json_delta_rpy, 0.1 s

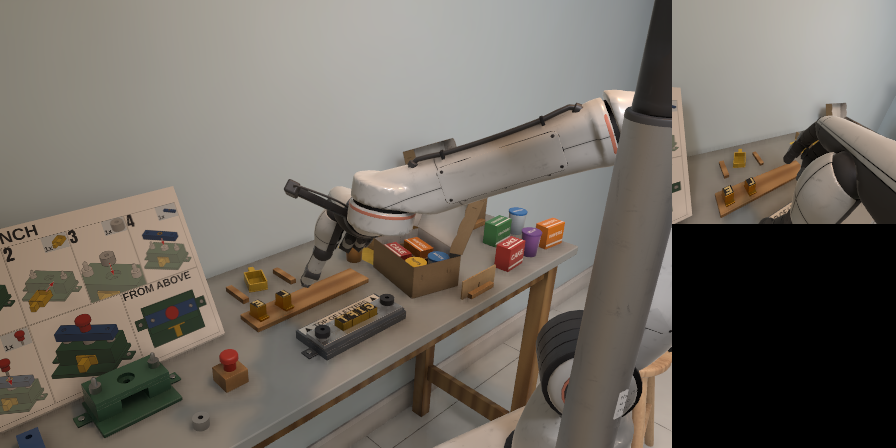R 472 197 191, 45 20 -87, 75 -61 24, 60, tips 21 11 176, 21 122 178, 9 62 105, -14 56 93, -30 56 82. Base. Camera -329 593 649, 80 -44 -41, -48 -88 0

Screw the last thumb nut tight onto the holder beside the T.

{"arm": {"position": {"x": 0.6, "y": 0.5, "z": 2.5}, "rotation": {"roll": 1.2, "pitch": -2.7, "yaw": 0.0}}}
